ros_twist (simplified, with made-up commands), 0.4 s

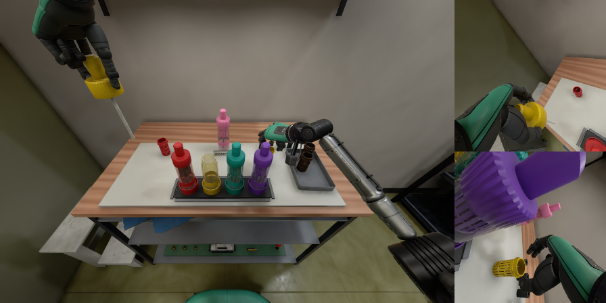R 599 -180 124, 45 -16 -88, 55 82 14, 51, tips 15 14 124, 24 80 125, 7 80 125, -10 40 66, -21 39 60. L 463 265 419, 0 -1 -100, -46 -89 1, 50, tips 15 -13 125, 24 -76 125, 6 -79 126, -11 -43 56, -22 -42 51. Base. Head 0 38. Camera 118 0 521, 74 0 -67, 0 -100 0

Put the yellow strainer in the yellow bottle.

right_twist: {linear: {x: 0.013, y: 0.001, z: 0.004}, angular: {x: 0.32, y: 0.55, z: -0.40}}
right_gripper: {position: 0.052}
right_thumb: {thumb_x: 0.000, thumb_y: 0.000, thumb_z: 0.000}
right_index: {index_x: 0.000, index_y: 0.000, index_z: 0.000}
right_middle: {middle_x: 0.000, middle_y: 0.000, middle_z: 0.000}
right_ring: {ring_x: 0.000, ring_y: 0.000, ring_z: 0.000}
right_little: {little_x: 0.000, little_y: 0.000, little_z: 0.000}
left_twist: {linear: {x: 0.000, y: 0.000, z: 0.000}, angular: {x: 0.00, y: 0.00, z: 0.00}}
left_gripper: {position: 0.035}
left_thumb: {thumb_x: 0.000, thumb_y: 0.000, thumb_z: 0.000}
left_index: {index_x: 0.000, index_y: 0.000, index_z: 0.000}
left_middle: {middle_x: 0.000, middle_y: 0.000, middle_z: 0.000}
left_ring: {ring_x: 0.000, ring_y: 0.000, ring_z: 0.000}
left_little: {little_x: 0.000, little_y: 0.000, little_z: 0.000}
cmd_vel: {linear: {x: 0.000, y: 0.000}, angular: {z: 0.000}}
head: {pan: 0.00, tilt: 0.00}
